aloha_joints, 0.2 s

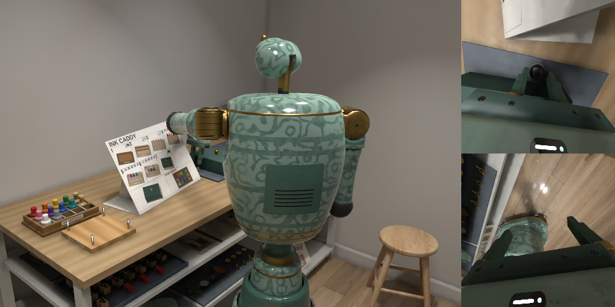R joints 1 -1 -4 100 38 -117 43, 351 -216 691, 0 0 -100, 0 -100 0, 110. L joints 82 27 -83 54 113 -114 20, 584 280 896, -13 14 -98, 71 71 1, 36. Torso joints 338. Base. Camera -1280 317 1573, 94 -10 -32, -10 -99 2
[1.428, 0.464, -1.450, 0.943, 1.966, -1.985, 0.350, 0.33, 0.025, -0.012, -0.072, 1.748, 0.662, -2.037, 0.751, 1.00, 0.338, 0.000, 0.000, 0.000]

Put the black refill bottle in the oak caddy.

[1.427, 0.461, -1.450, 0.937, 1.965, -1.984, 0.346, 0.00, 0.025, -0.012, -0.072, 1.748, 0.663, -2.037, 0.750, 1.00, 0.338, 0.000, 0.000, 0.000]
